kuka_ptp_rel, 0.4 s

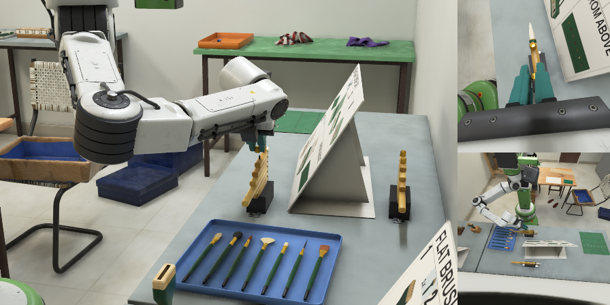R joints 65 75 -100 124 -85 56 -37, 656 135 955, -1 65 -76, 100 1 0, 11. Torso joints 410. Base. Camera 922 -1143 1373, -24 92 -32, 97 25 -1

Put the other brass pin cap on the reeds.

PTP_REL {A1 -0.91, A2 -1.01, A3 -1.00, A4 -1.07, A5 -1.13, A6 -0.73, A7 -0.27}
GRIP(0.3)
